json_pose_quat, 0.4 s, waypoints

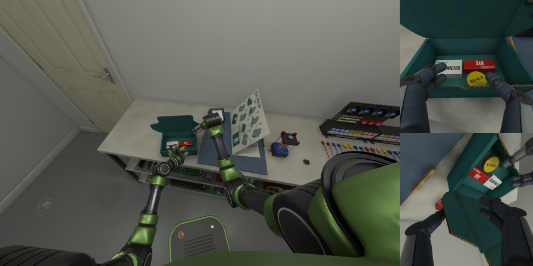R 662 -120 160, 36 49 -80, -58 79 22, 49, tips 0 -35 146, 12 31 147, -12 31 146. L 590 24 80, 88 -12 -46, -19 -98 -10, 71, tips 0 44 145, 12 -44 147, -12 -45 146. Base. Head -12 52. Camera 103 -16 844, 60 -13 -79, -21 -98 0
{"right": {"position": [0.662, -0.120, 0.160], "rotation": [0.253, -0.265, 0.910, 0.194], "gripper": 0.049, "thumb": [0.000, -0.035, 0.146], "index": [0.012, 0.031, 0.147], "middle": [-0.012, 0.031, 0.146]}, "left": {"position": [0.590, 0.024, 0.080], "rotation": [0.008, 0.848, -0.108, 0.519], "gripper": 0.071, "thumb": [0.000, 0.044, 0.145], "index": [0.012, -0.044, 0.147], "middle": [-0.012, -0.045, 0.146]}, "base": [0.000, 0.000, 0.000], "head": [-0.208, 0.906]}

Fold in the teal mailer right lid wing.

{"right": {"position": [0.663, -0.057, 0.163], "rotation": [0.302, -0.204, 0.908, 0.207], "gripper": 0.034, "thumb": [0.000, -0.031, 0.145]}, "left": {"position": [0.589, 0.025, 0.069], "rotation": [-0.004, 0.849, -0.115, 0.516], "gripper": 0.072, "thumb": [0.000, 0.045, 0.146], "middle": [-0.012, -0.044, 0.146]}, "head": [-0.206, 0.907]}
